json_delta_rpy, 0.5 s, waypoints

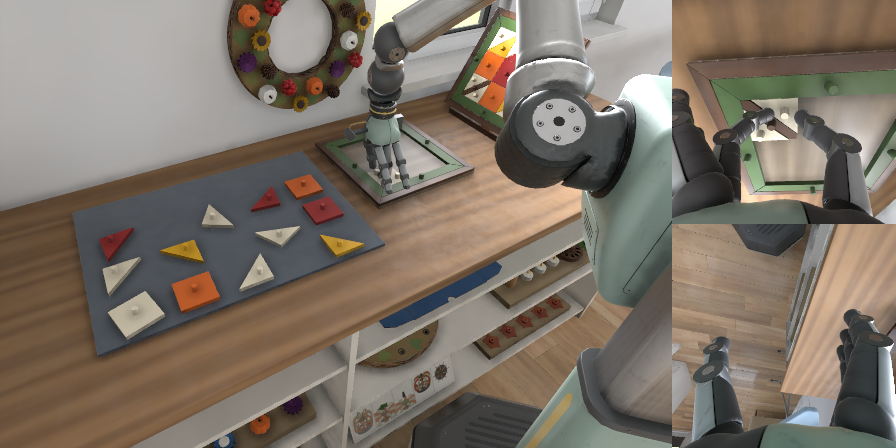R 424 -139 247, -1 -1 -100, 47 88 -1, 126, tips 0 -75 145, 23 74 147, 0 74 147, -23 74 147. L 387 492 38, 1 -1 -100, 79 61 0, 23, tips 0 21 145, 23 -100 131, 0 -19 147, -23 -100 131. Base. Camera -505 401 646, 73 15 -67, 23 -97 3

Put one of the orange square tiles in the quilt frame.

{"right": {"position": {"x": 0.1, "y": 0.1, "z": -0.1}, "ring": {"ring_x": 0.0, "ring_y": -0.1, "ring_z": 0.0}}, "left": {"position": {"x": -10.0, "y": 6.1, "z": 28.5}, "thumb": {"thumb_x": 0.0, "thumb_y": -0.4, "thumb_z": -0.1}, "index": {"index_x": 0.0, "index_y": -2.0, "index_z": -2.0}, "middle": {"middle_x": 0.0, "middle_y": -0.2, "middle_z": 0.0}, "ring": {"ring_x": 0.0, "ring_y": -1.9, "ring_z": -2.2}}}
